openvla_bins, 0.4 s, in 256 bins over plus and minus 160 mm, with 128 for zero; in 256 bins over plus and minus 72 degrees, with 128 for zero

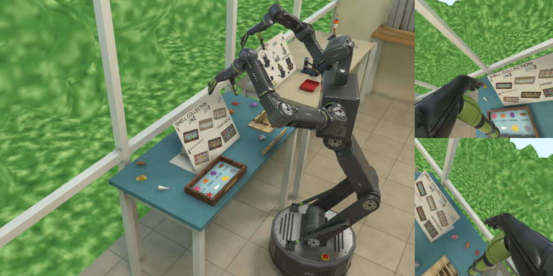R 246 -490 2244, 0 82 57, -97 -14 20, 96, tips 15 -12 123, 21 106 124, 4 106 125, -13 107 122, -28 104 102. L 76 -214 1928, 0 82 57, 97 14 -20, 96, tips 15 12 123, 21 -106 124, 4 -106 125, -13 -107 122, -28 -104 102. Base. Camera 1398, 0 -82 -57

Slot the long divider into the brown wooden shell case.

128 128 128 128 128 128 255 128 128 128 128 128 128 128 128 128 128 128 128 128 128 128 128 128 128 128 128 128 255 128 128 128 128 128 128 128 128 128 128 128 128 128 128 128 96 75 128
